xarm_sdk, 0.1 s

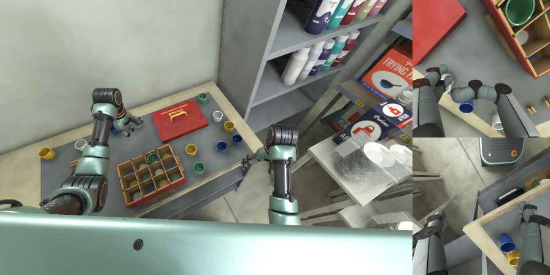R 402 -216 971, 0 0 -100, 0 100 0, 126, tips 0 -75 146, 12 74 147, -12 74 147. L 527 362 978, 0 1 -100, -98 22 1, 20, tips 0 -26 98, 12 -67 146, -12 -60 146. Base. Camera 122 4 1639, 52 2 -85, 4 -100 0
right.set_servo_cartesian([401.5, -215.8, 971.5, 180.0, -0.1, 180.0])
right.set_gripper_position(850)
right.move_thumb(0.0, -74.9, 145.6)
right.move_index(11.5, 73.7, 146.7)
right.move_middle(-11.5, 73.7, 146.7)
left.set_servo_cartesian([527.1, 362.2, 978.4, 179.6, 0.4, -102.7])
left.set_gripper_position(138)
left.move_thumb(0.0, -25.5, 98.3)
left.move_index(11.5, -66.6, 146.1)
left.move_middle(-11.5, -59.6, 146.4)
base.move(0.0, 0.0, 0.0)

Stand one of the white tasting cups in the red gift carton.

right.move_index(11.5, 73.6, 146.8)
right.move_middle(-11.5, 73.6, 146.8)
left.set_servo_cartesian([557.9, 374.0, 977.1, 180.1, 0.4, -88.7])
left.set_gripper_position(133)
left.move_thumb(0.0, -26.5, 100.3)
left.move_index(11.5, -66.7, 146.1)
left.move_middle(-11.5, -59.3, 146.4)
base.move(-0.1, 0.0, 0.0)
